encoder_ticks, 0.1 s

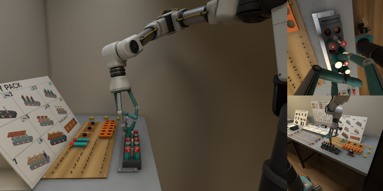R joints 94 62 -122 117 95 -63 -88, 417 -274 97, -20 17 -96, -72 64 26, 43, tips 0 53 154, 13 6 203, -14 6 202. Torso joints 519. Base. Camera 405 304 351, -8 -98 -21, -100 7 5
3119,2751,665,3384,3125,1326,1050,43,0,53,154,13,6,203,-14,6,202,519,0,0,2048

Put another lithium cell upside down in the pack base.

3116,2741,662,3379,3122,1322,1058,28,0,53,154,6,5,201,-8,6,200,519,0,0,2048
